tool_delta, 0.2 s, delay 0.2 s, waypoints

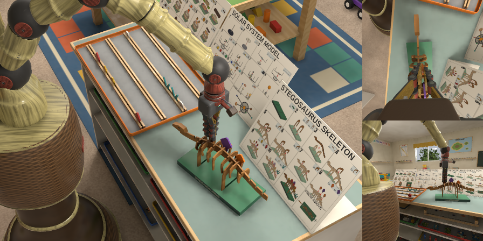R 91 1283 1117, 0 100 0, 73 0 69, 4. Camera 1466, -1 74 67, 100 1 0

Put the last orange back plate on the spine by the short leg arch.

R500500503501499501496
